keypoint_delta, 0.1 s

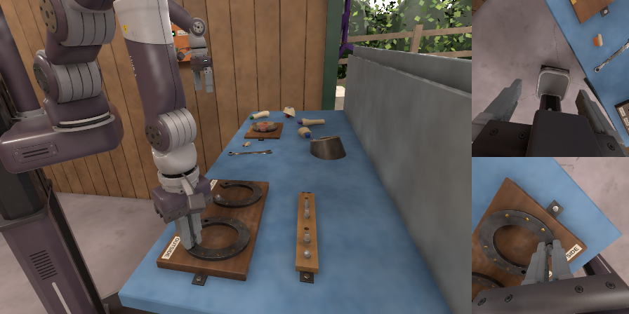R -116 338 387, -1 100 1, -79 -1 -61, 12. L -146 152 1068, 0 100 0, 52 0 -85, 94. Base. Camera 390, -3 40 91, 100 8 0

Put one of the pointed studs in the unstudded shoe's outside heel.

R500502499491500494510500508 L500500500500500500500500500 B500500500
